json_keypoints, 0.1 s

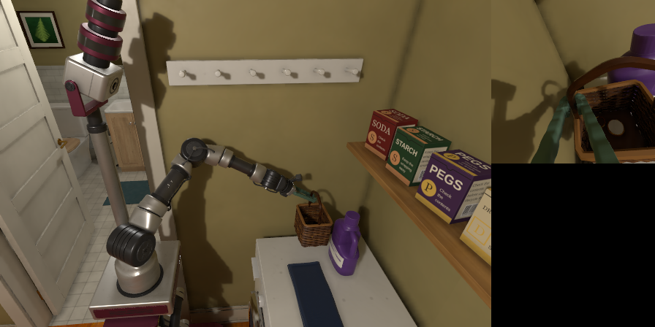R 776 290 252, 81 16 -56, 11 -99 -11, 6. Camera 371 -710 1048, 8 86 -51, 100 -9 0
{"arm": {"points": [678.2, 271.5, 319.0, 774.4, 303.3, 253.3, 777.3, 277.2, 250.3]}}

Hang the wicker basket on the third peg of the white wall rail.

{"arm": {"points": [677.1, 271.8, 340.0, 773.7, 300.2, 273.8, 775.9, 280.4, 271.7]}}
